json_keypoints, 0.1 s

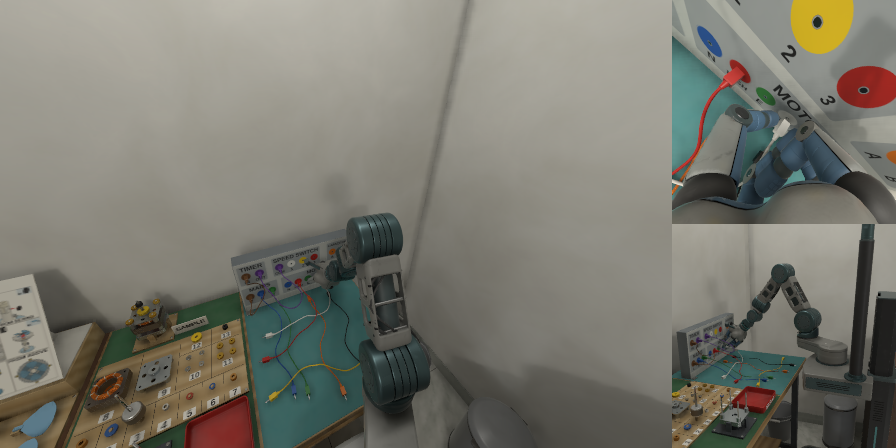R 695 -103 82, 70 5 -71, 7 -100 0, 22, tips 0 -23 158, -23 0 94, 0 18 158, 17 0 122. Base. Camera 22 126 762, 79 -35 -51, -41 -91 0
{"arm": {"points": [611.0, -109.0, 167.5, 693.9, -82.2, 82.3, 696.7, -123.9, 82.2], "thumb": [0.0, -22.5, 157.5], "index": [-22.8, 0.0, 93.8], "middle": [0.0, 18.2, 157.6], "ring": [17.2, 0.0, 122.1]}, "base": [0.0, 0.0, 0.000]}

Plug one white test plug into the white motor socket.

{"arm": {"points": [602.0, -105.8, 165.4, 685.3, -80.7, 80.2, 687.4, -122.0, 80.1], "thumb": [0.0, -23.1, 157.8], "index": [-23.7, 0.0, 98.5], "middle": [0.0, 18.1, 157.6], "ring": [24.2, 0.0, 108.2]}, "base": [0.2, 0.0, 0.000]}
